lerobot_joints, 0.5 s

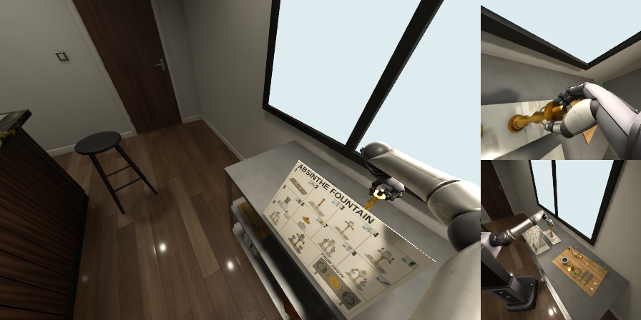R joints 118 56 42 63 80 90 -67, 494 -514 206, 0 0 -100, -37 -93 0, 33, tips 11 14 105, 20 61 105, 5 60 105, -8 34 50. Torso joints 826. Base. Head 0 41. Camera 135 -1 687, 76 0 -66, 0 -100 0
{"j1.pos": 117.9, "j2.pos": 56.2, "j3.pos": 42.2, "j4.pos": 63.2, "j5.pos": 80.3, "j6.pos": 90.1, "j7.pos": -66.8, "grip.pos": 41, "thumb_x.pos": 10.7, "thumb_y.pos": 14.5, "thumb_z.pos": 104.6, "index_x.pos": 20.3, "index_y.pos": 60.6, "index_z.pos": 105.2, "middle_x.pos": 4.6, "middle_y.pos": 60.0, "middle_z.pos": 105.1, "ring_x.pos": -8.2, "ring_y.pos": 34.0, "ring_z.pos": 49.7, "t1.pos": 825.9, "forward.pos": 0.0, "left.pos": 0.0, "turn_left.pos": 0.0, "pan.pos": -0.2, "tilt.pos": 40.9}

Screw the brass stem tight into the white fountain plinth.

{"j1.pos": 114.3, "j2.pos": 52.0, "j3.pos": 42.7, "j4.pos": 55.7, "j5.pos": 85.0, "j6.pos": 93.9, "j7.pos": -61.9, "grip.pos": 55, "thumb_x.pos": 12.1, "thumb_y.pos": 8.1, "thumb_z.pos": 103.6, "index_x.pos": 20.4, "index_y.pos": 68.8, "index_z.pos": 105.1, "middle_x.pos": 4.7, "middle_y.pos": 68.7, "middle_z.pos": 104.7, "ring_x.pos": -8.2, "ring_y.pos": 34.0, "ring_z.pos": 52.1, "t1.pos": 825.9, "forward.pos": 0.2, "left.pos": -0.1, "turn_left.pos": 0.0, "pan.pos": -0.2, "tilt.pos": 40.9}
